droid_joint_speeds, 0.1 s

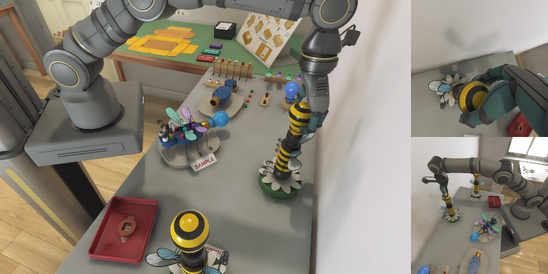R joints 14 48 -17 50 4 80 67, 562 -200 268, 2 47 -88, -4 -88 -47, 57, tips 13 4 104, 20 73 105, 5 73 105. Torso joints 577. Base. Camera 286 -567 594, 11 71 -70, 99 -16 -2

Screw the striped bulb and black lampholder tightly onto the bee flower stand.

[0.00, 0.00, 0.00, 0.00, 0.00, 0.00, 0.00, 0.52, 0.001, -0.019, 0.000, -0.010, 0.028, 0.000, 0.000, 0.029, 0.011, 0.000, 0.000, 0.000, 0.00]
